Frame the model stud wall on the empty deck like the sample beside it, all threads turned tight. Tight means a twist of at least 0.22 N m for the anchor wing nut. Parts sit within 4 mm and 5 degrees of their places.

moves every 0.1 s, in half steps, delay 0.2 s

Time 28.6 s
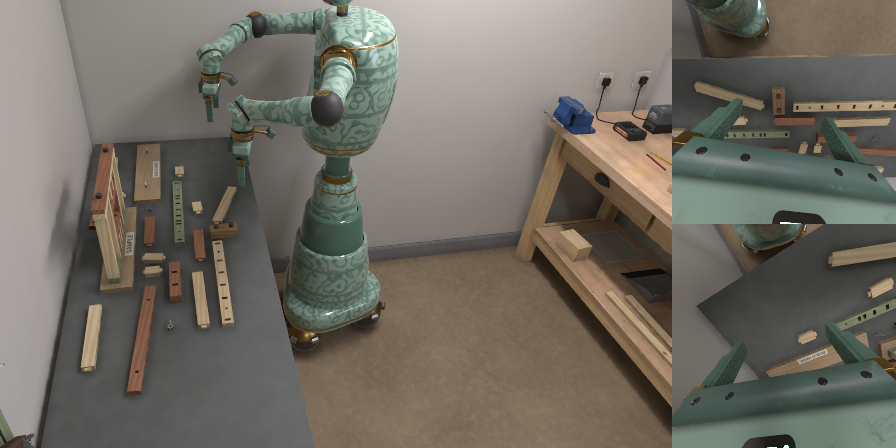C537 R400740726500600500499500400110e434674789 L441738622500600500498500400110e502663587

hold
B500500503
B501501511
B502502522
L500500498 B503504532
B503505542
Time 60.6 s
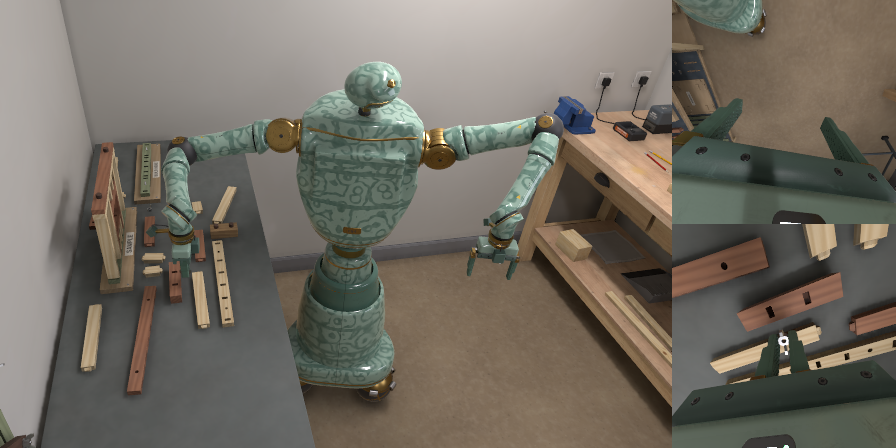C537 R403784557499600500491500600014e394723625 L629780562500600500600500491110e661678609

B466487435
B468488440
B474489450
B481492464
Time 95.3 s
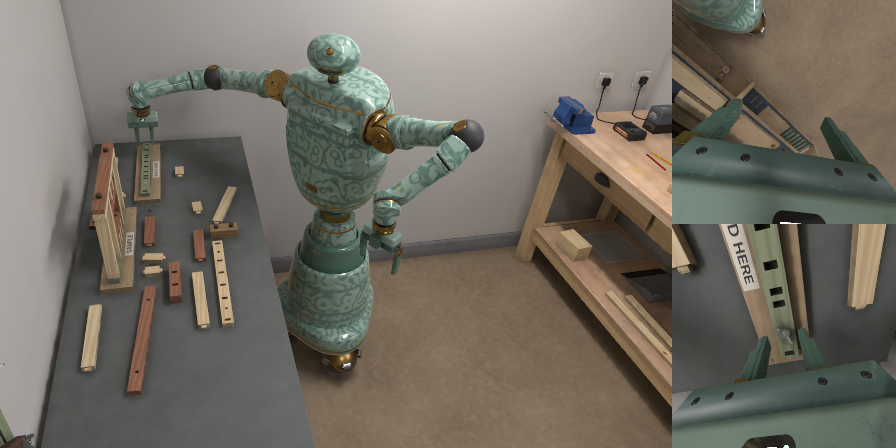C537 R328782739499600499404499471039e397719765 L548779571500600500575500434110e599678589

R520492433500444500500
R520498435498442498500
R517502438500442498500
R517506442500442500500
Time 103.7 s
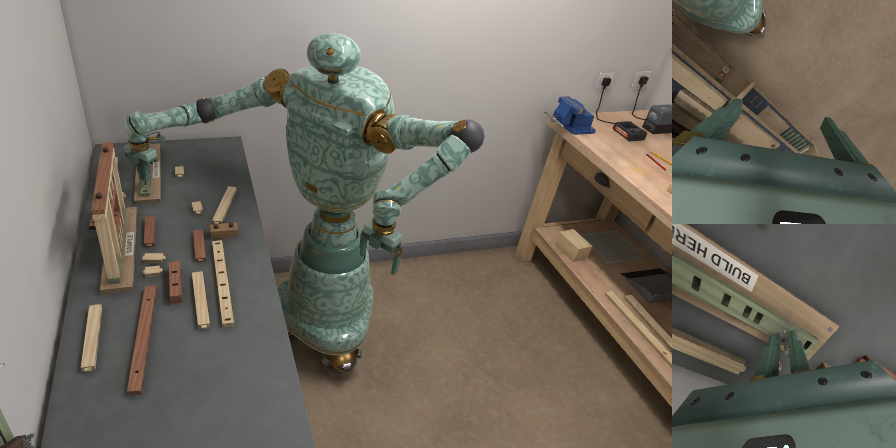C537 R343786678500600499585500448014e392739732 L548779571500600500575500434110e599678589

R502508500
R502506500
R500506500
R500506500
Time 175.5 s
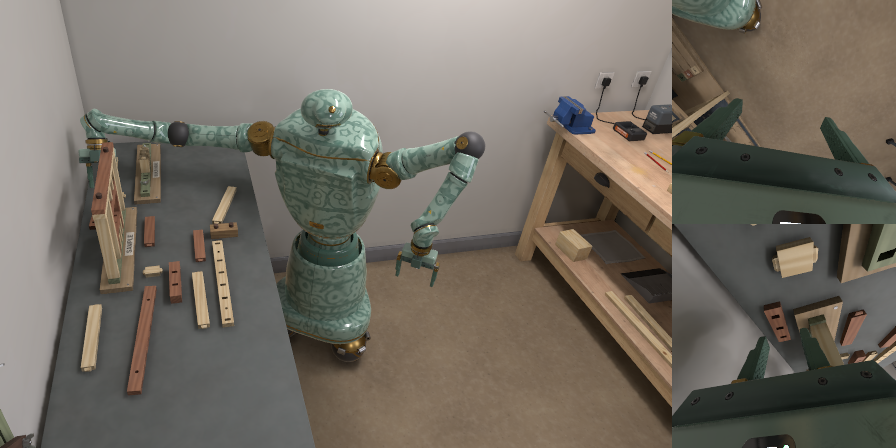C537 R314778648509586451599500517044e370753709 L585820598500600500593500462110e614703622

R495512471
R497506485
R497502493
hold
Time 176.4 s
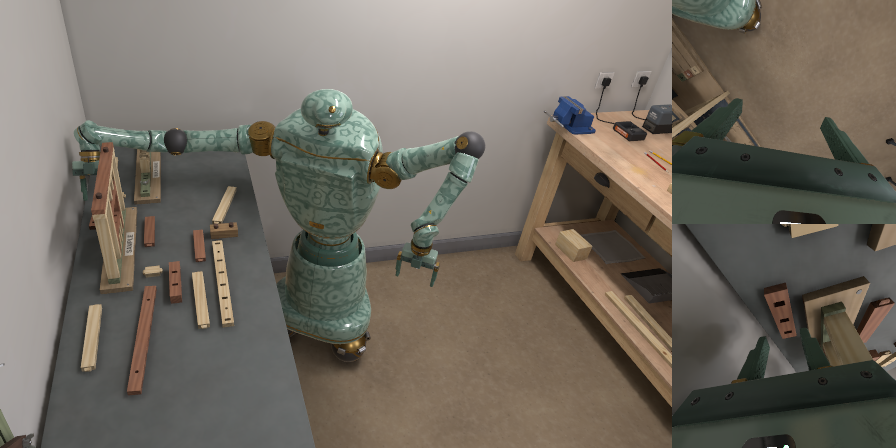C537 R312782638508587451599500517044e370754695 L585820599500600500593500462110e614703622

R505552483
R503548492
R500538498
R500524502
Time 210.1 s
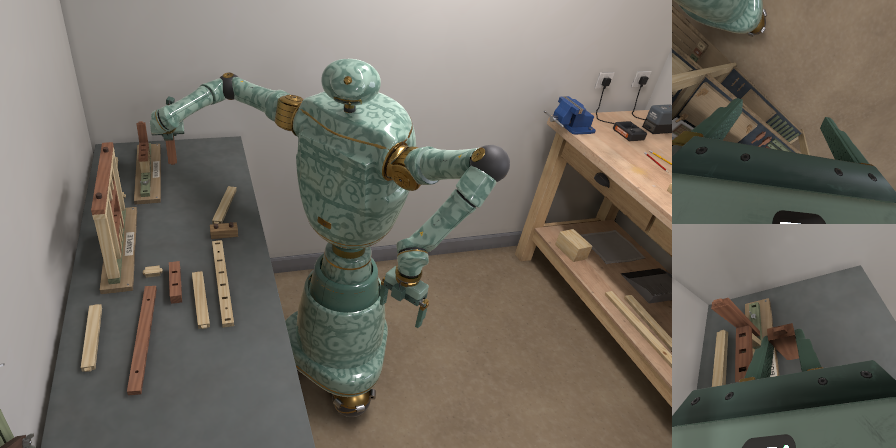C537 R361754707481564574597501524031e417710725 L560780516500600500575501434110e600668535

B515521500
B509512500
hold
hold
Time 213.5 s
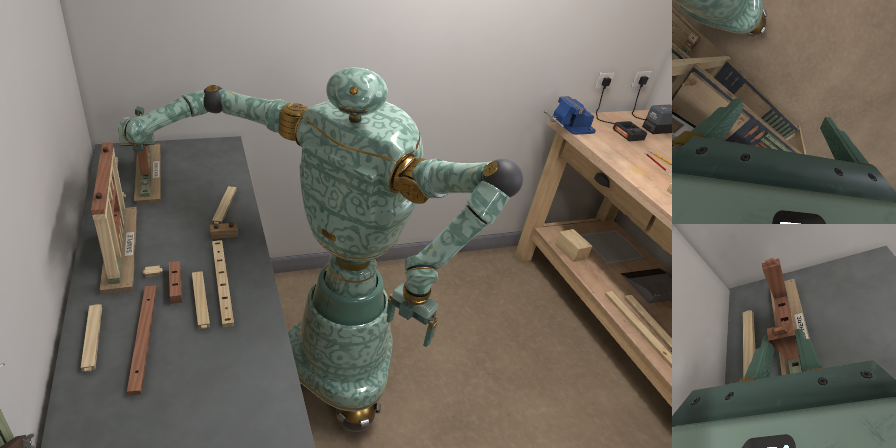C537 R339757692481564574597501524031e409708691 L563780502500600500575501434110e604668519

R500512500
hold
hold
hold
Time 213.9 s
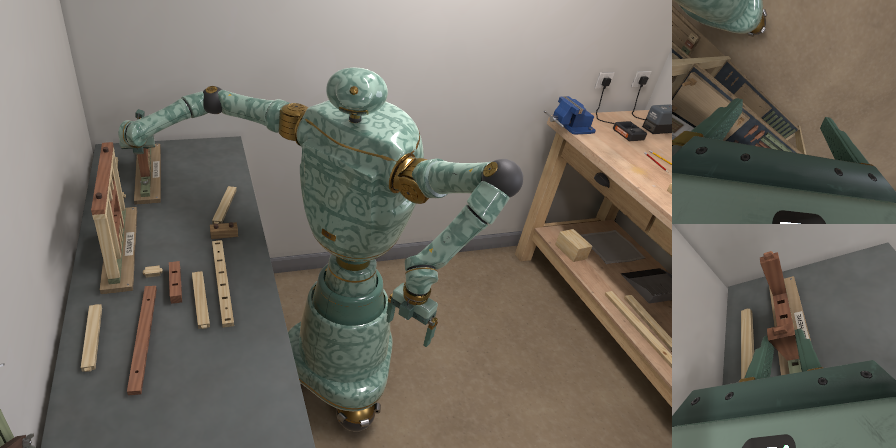C537 R339759692481564574597501524031e408709691 L563780502500600500575501434110e604668519

R500500500
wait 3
R500500500500500500513
hold
hold
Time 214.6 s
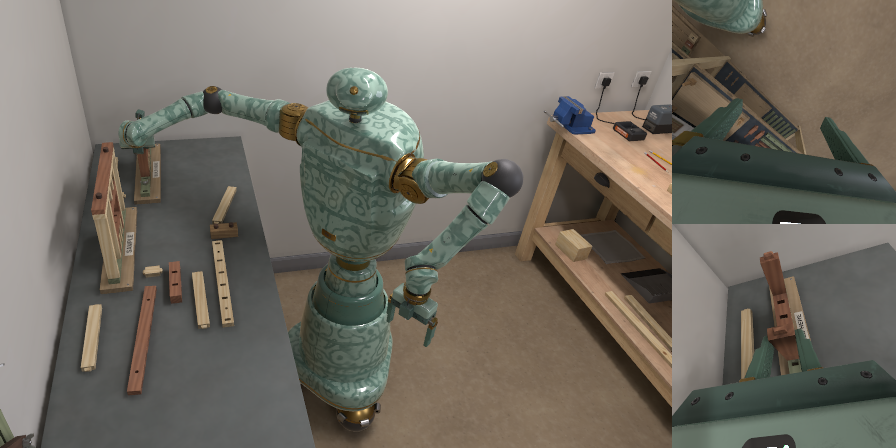C537 R339759692481564574597501524035e408709691 L563780502500600500575501434110e604668519

R502494502
R502488500
R506482489
R513480472498500500512
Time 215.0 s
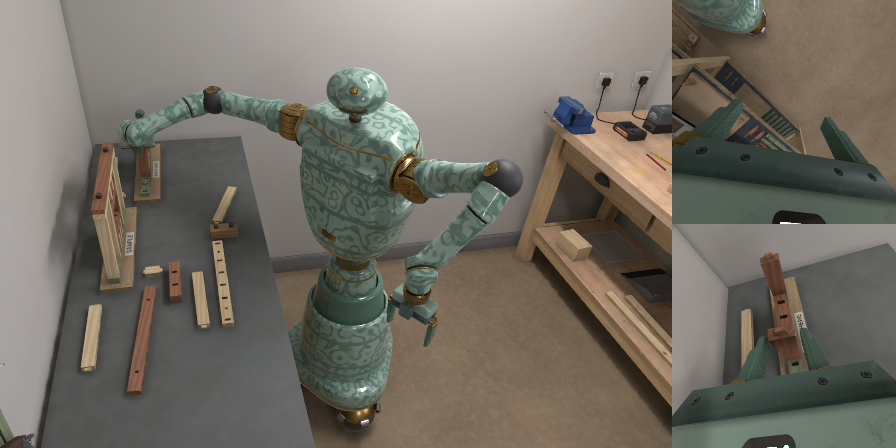C537 R339759692481564574597501524044e408709691 L563780502500600500575501434110e604668519

R524488445
R535500421
R542510404
R545516396
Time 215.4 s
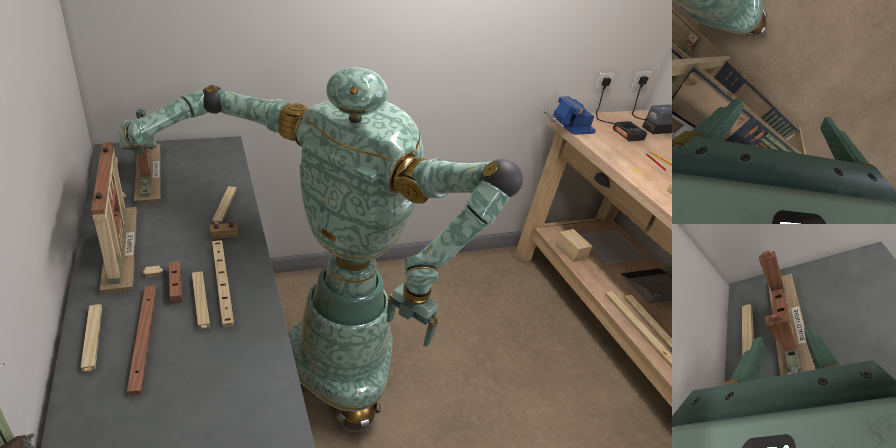C537 R343756683481565574597501524056e408708690 L563780502500600500575500434110e604668519

R546518393
R548520393498500500500
R549524389486500497500
R549528389473502493500
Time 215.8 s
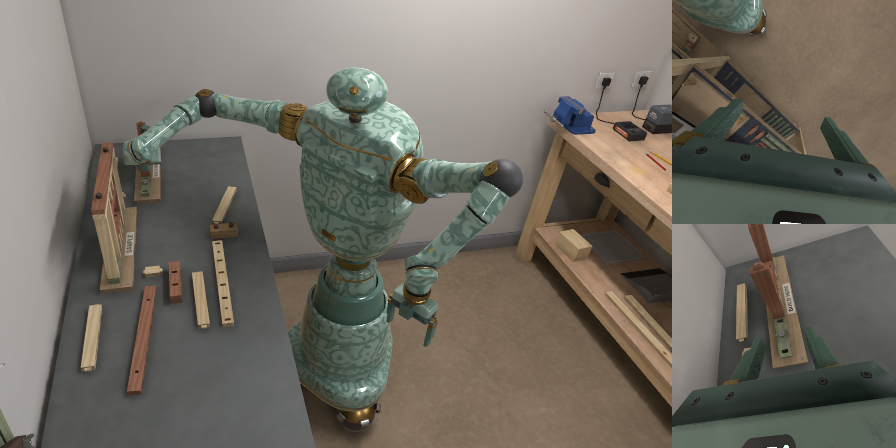C537 R352759661481565574597501524056e404707680 L563780502500600500575500434110e604668519

R551530387459500489500
R552532383452500487500
R550532381446500484500
R550530381444500484500e499508492
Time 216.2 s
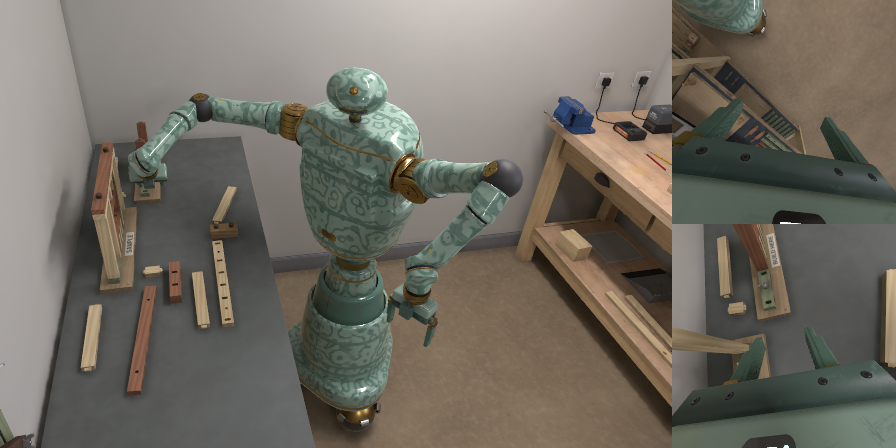C537 R363765637484580558597501524056e402707670 L563780502500600500575500433110e604668519

R548528383442500485500e500510500
R548526383440500485500
R548524383438500485500
R548522381438498485500
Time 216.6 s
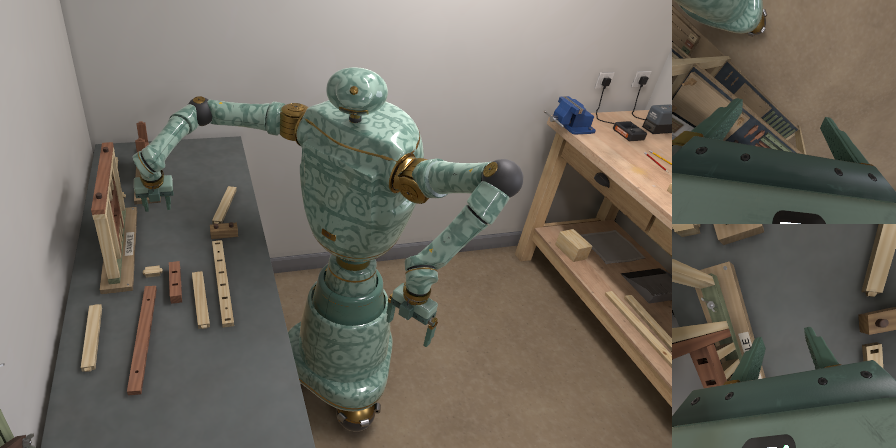C537 R373772611494598521597501524056e401709667 L563780502500600500575501434110e604668519

R548520381442498485500
R551518379444500486500
R548518383450500487500
R545518388457500490500
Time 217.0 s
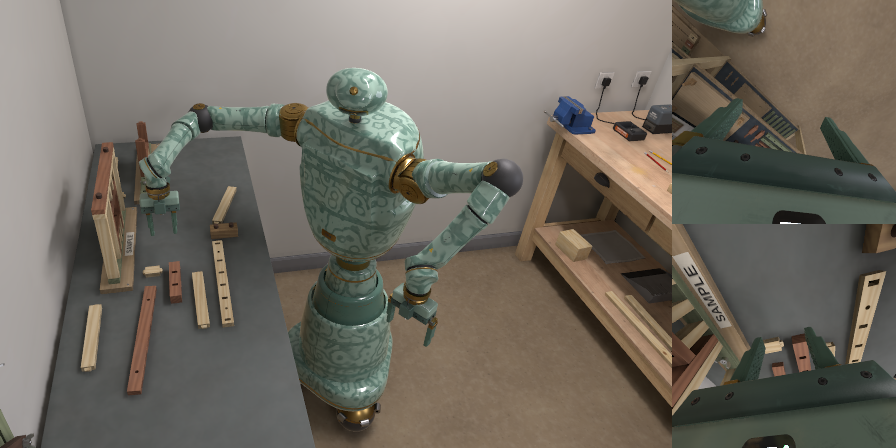C537 R384776586505598479597500525056e401715667 L563780502500600500575501434110e604668519

R538516405469500494500
R532512425480500496500e503518462
R522508447488500498500
R512506468
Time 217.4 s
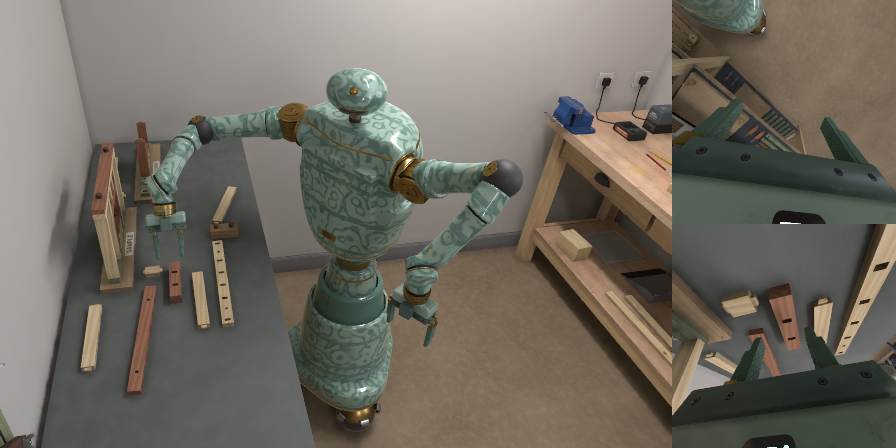C537 R393780564512588455597500525056e402722660 L563780502500600500575501434110e604668519

R507504483
R504500491
R501500494
R501500496
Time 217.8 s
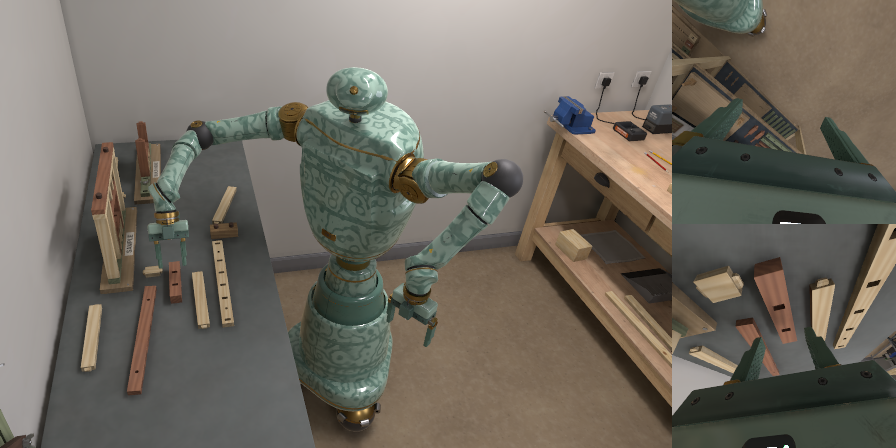C537 R396781557513587452597500525056e402724655 L563780502500600500575501434110e604668519

R503500496
hold
R502500498
hold
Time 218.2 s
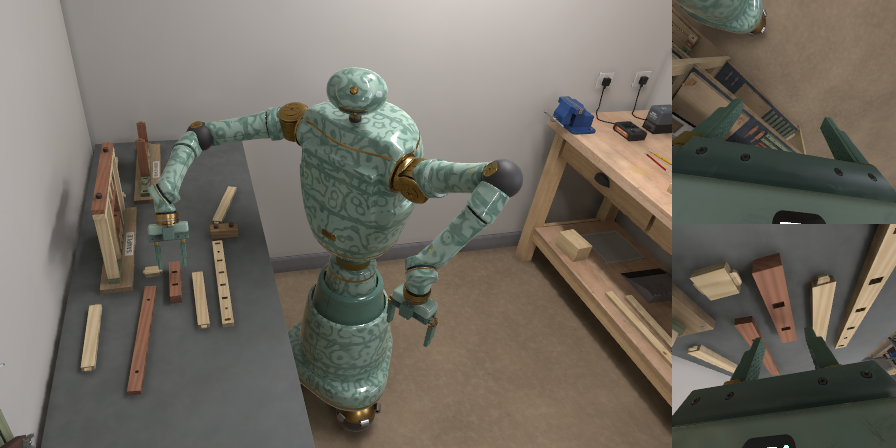C537 R396781556512587451597500525056e402724654 L563780502500600500575501434110e604668519

hold
R502514500
R502530500
R502546500
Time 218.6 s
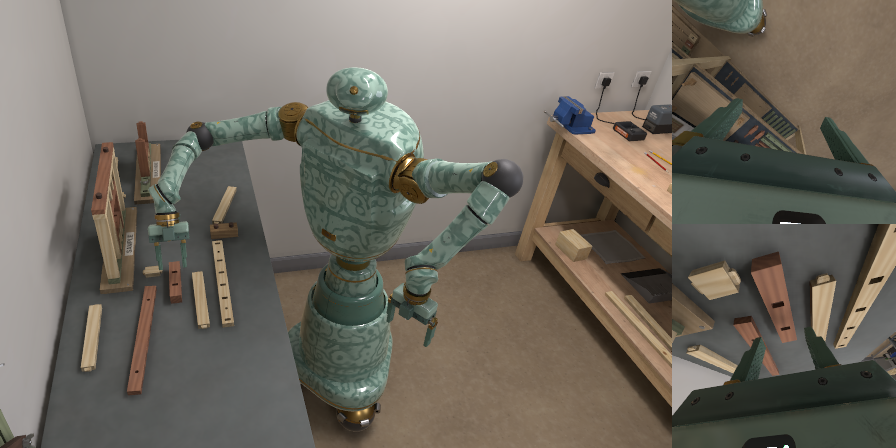C537 R396782556512587451597500525056e402724653 L563780502500600500575501434110e604668519

R500552500
R502546500
R500532500
R500518500
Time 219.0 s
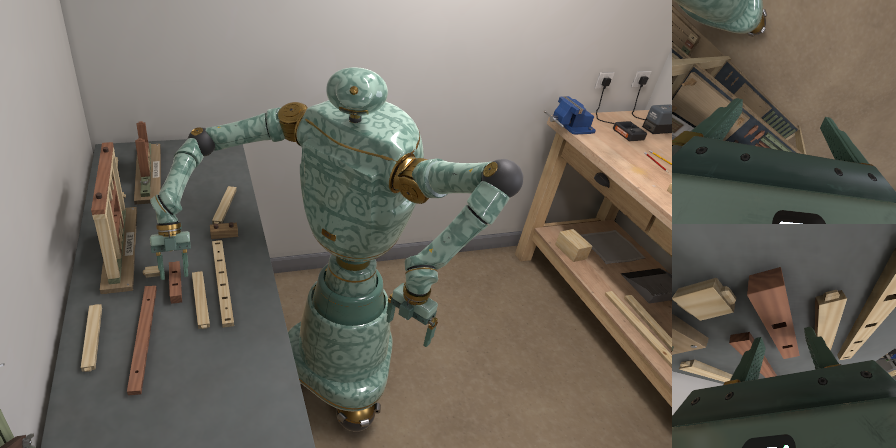C537 R396792555513587452597500525056e403728652 L563780502500600500575501434110e604668519

R500510502
hold
R500500500
R500498500498502500460
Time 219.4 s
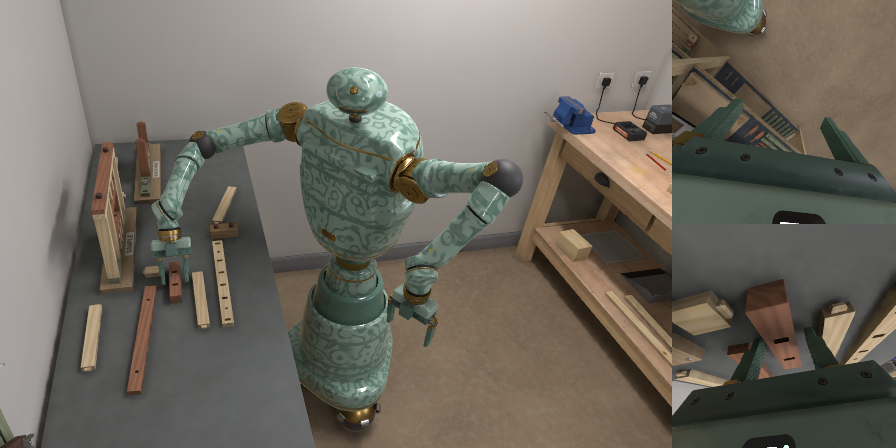C537 R396796555513587451597500525056e404731651 L563780502500600500575501434110e604668519

R500498500498500500460
R500500502500500502460
R502500500500500500490
R502500500500500500490
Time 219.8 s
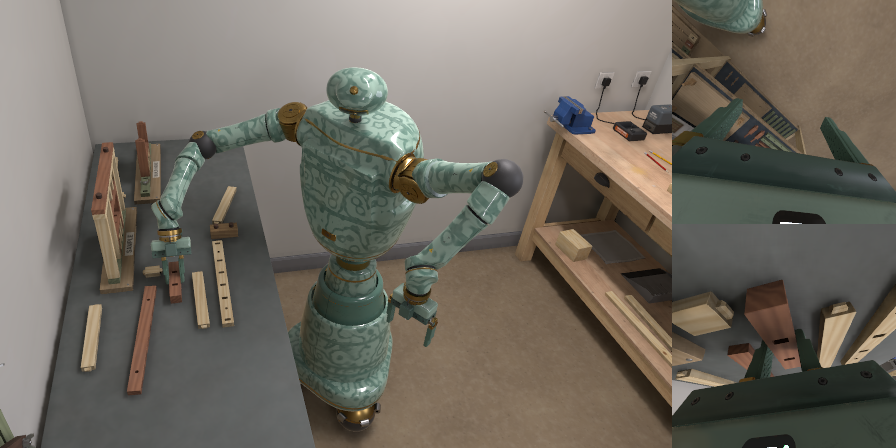C537 R396796555512586451597500525031e404731652 L563780502500600500575501434110e604668519

R500500500500500500490
hold
hold
hold
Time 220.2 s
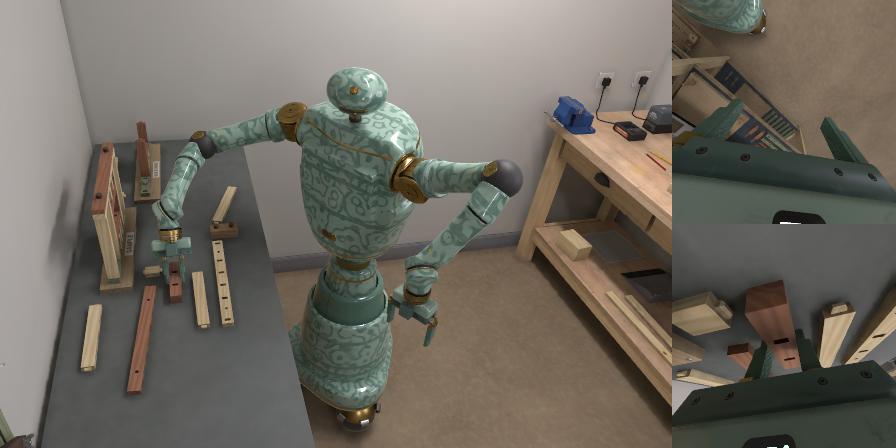C537 R396796555512586451597500524031e404731652 L563780502500600500575501434110e604668519

hold
R500492500
R500482502
R499468508
R495454517500502500500
R487442538500510500500
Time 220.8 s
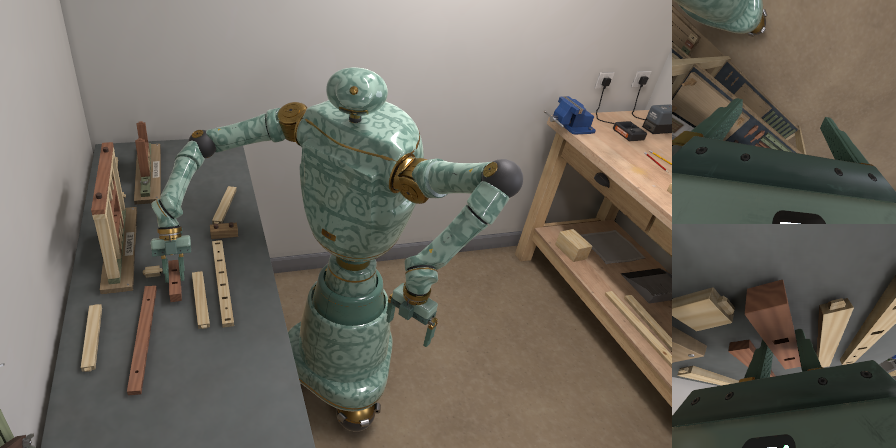C537 R396793556512586451597500524031e404730652 L563780502500600500575501434110e604668519

R477432559500518500500
R470428574500532500500
R465426583500544498500
R464430587500552498500
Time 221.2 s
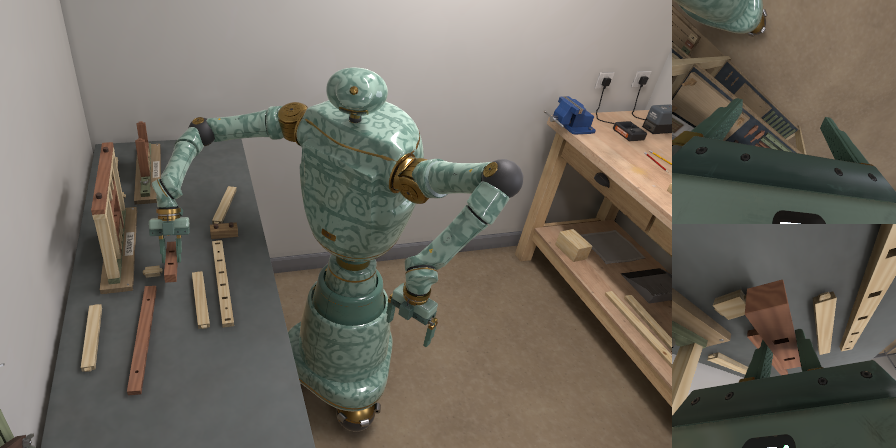C537 R392780565506586449599501514031e402724662 L563780502500600500575501434110e604668519

R461436589500558500500
R462444587502560500500
R464450585502558500500
R464454585500558500500
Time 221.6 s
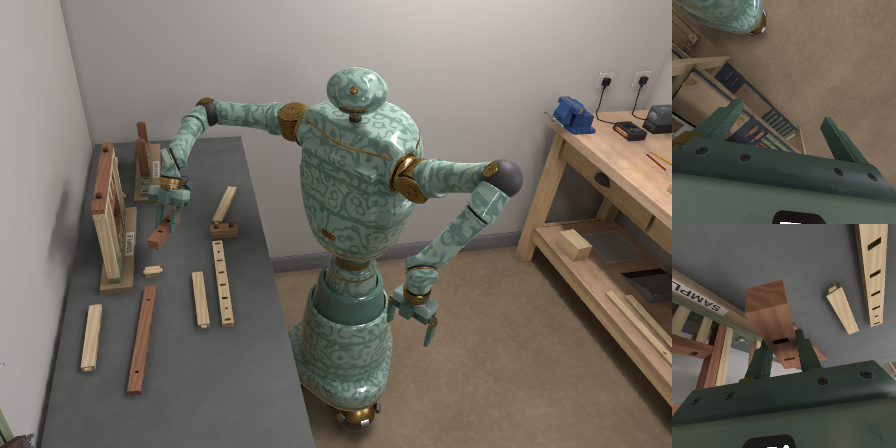C537 R384766584486586451597500474031e405715681 L563780502500600500575501434110e604668519

R465458583500560500500
R465462583500560500500
R467464581500560500500
R467468581502560500500
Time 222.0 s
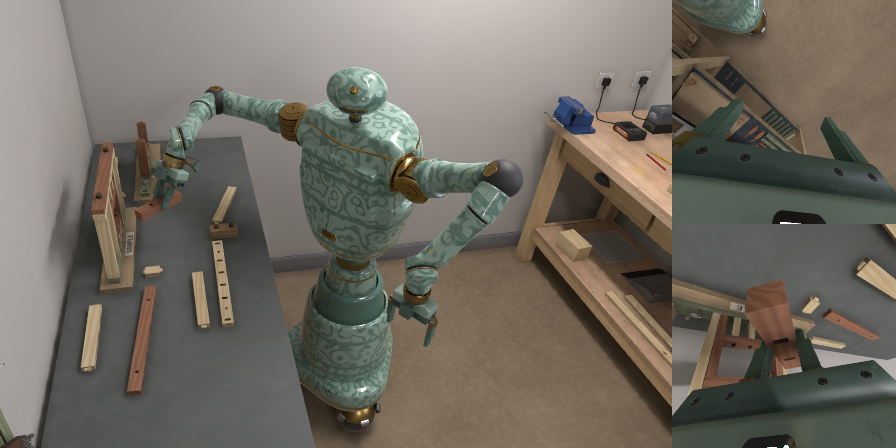C537 R377757602467586461577500436031e410710693 L563780502500600500575501434110e604668519

R469470582502560500500
R469470582500560500500
R471470582500560500500
R471472582500560500500
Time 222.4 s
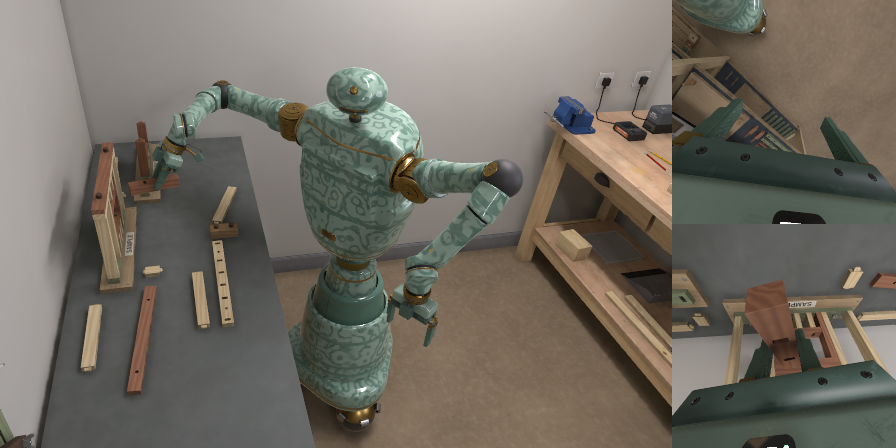C537 R370750620454586479542500409031e414708701 L563780502500600500575501434110e604668519

R471474582500560500500
R472474584502562500500
R474476585502560500500
R472476586500560500500
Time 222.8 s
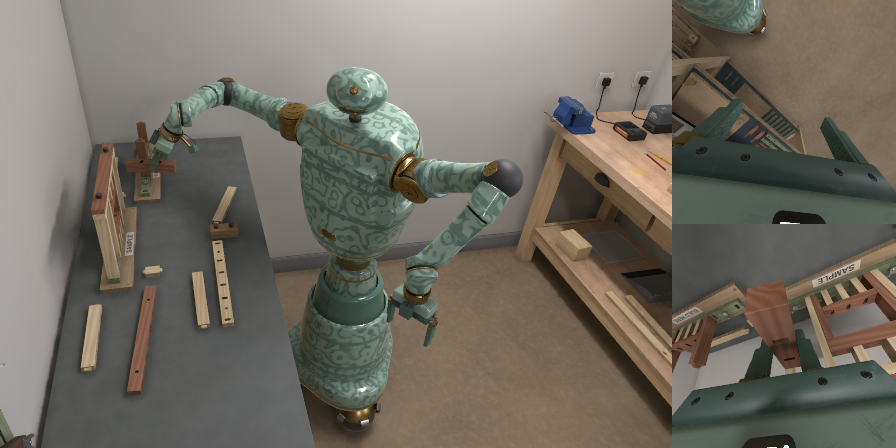C537 R364744637449586500499499400031e417707705 L563780502500600500575501434110e604668519

R472476588500560498500
R473478591500560500500
R473480593502560500500
R472482597502560500500
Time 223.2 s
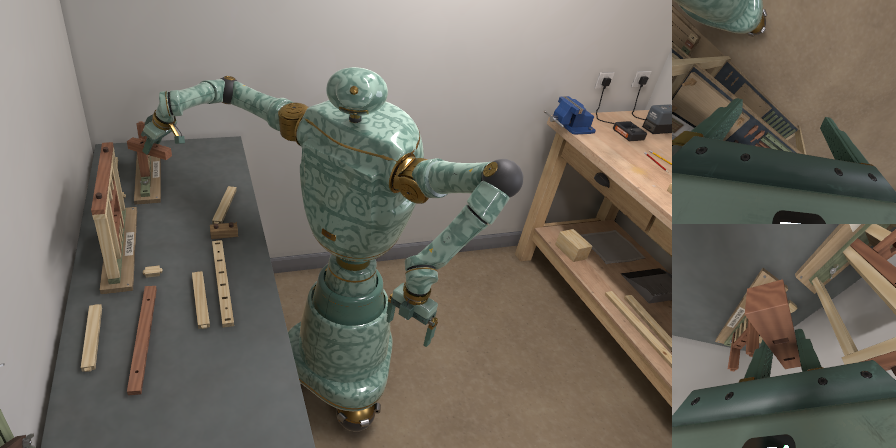C537 R358739656455587522456499410031e418706706 L563780502500600500575501434110e604668519

R472484599502558500500
R471488604500558500500
R470494610500558500500
R467504612502552500500
